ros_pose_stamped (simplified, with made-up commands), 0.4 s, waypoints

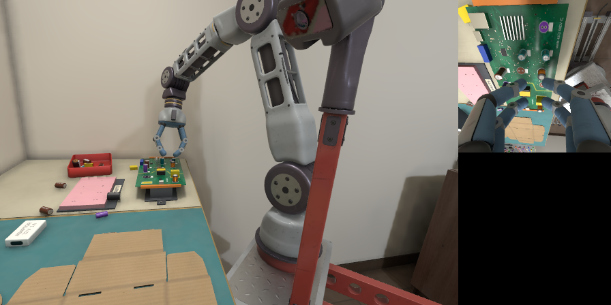R 752 -31 896, -18 30 -94, -72 -68 -8, 24, tips 18 -20 146, 18 20 146, -18 19 146, -18 -19 146. Base. Camera 224 591 1129, 43 -87 -26, -88 -46 8
pose: {position: {x: 0.7519, y: -0.0305, z: 0.8963}, orientation: {x: -0.907, y: 0.383, z: 0.142, w: 0.106}}
gripper: {position: 0.0238}
thumb: {thumb_x: 0.0183, thumb_y: -0.0197, thumb_z: 0.1465}
index: {index_x: 0.0184, index_y: 0.0200, index_z: 0.1463}
middle: {middle_x: -0.0184, middle_y: 0.0193, middle_z: 0.1465}
ring: {ring_x: -0.0184, ring_y: -0.0192, ring_z: 0.1464}
base: {forward: 0.0000, left: 0.0000, turn_left: 0.000}

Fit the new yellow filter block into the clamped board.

pose: {position: {x: 0.7814, y: -0.0262, z: 0.8955}, orientation: {x: -0.988, y: -0.015, z: 0.072, w: 0.133}}
gripper: {position: 0.0247}
thumb: {thumb_x: 0.0183, thumb_y: -0.0204, thumb_z: 0.1464}
index: {index_x: 0.0184, index_y: 0.0207, index_z: 0.1469}
middle: {middle_x: -0.0184, middle_y: 0.0203, middle_z: 0.1465}
ring: {ring_x: -0.0184, ring_y: -0.0202, ring_z: 0.1464}
